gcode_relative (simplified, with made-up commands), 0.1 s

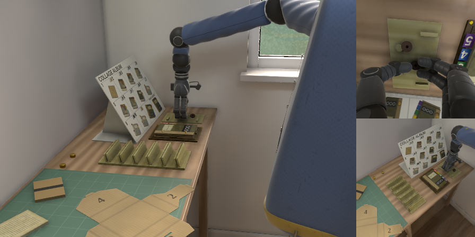R 842 -619 14, 1 -1 -100, -38 93 -1, 10, tips 0 -20 159, 15 14 160, -15 13 160. Base. Camera -86 861 654, 51 -79 -35, -85 -53 -2

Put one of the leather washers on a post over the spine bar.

G91 G1 X-1.1 Y7.7 Z5.5 A0.0 B0.0 C0.0 S0.0
